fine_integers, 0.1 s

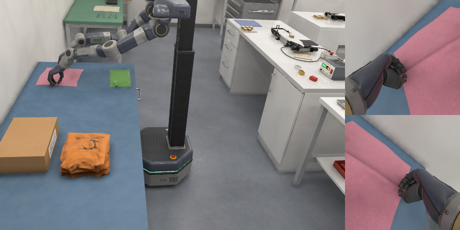R 690 -163 813, 1 0 -100, 100 -7 1, 4, tips 16 42 121, 21 59 124, 4 63 124, -13 62 122, -27 64 109. L 708 82 813, 1 0 -100, -100 7 -1, 6, tips 16 -40 120, 21 -60 123, 4 -63 123, -12 -62 121, -28 -64 110. Base. Camera 296 1975 1727, -16 -84 -52, -99 14 7
68989,-16254,81318,22924,21407,106,406,1610,4191,12073,2102,5914,12352,380,6281,12360,-1287,6208,12196,-2736,6405,10928,70765,8208,81266,-21402,22920,-141,571,1629,-4044,12032,2082,-5966,12296,404,-6265,12311,-1246,-6194,12142,-2769,-6375,10962,0,0,0

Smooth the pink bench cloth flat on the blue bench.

69017,-16315,80994,22953,21421,62,1112,1567,3577,12204,2105,6106,12398,379,6308,12427,-1287,5808,12196,-2736,6005,10928,70595,8245,80787,-21448,22930,-52,1360,1529,-3344,12332,2082,-6266,12496,404,-6365,12512,-1246,-5994,12142,-2739,-6233,10963,0,-2,1
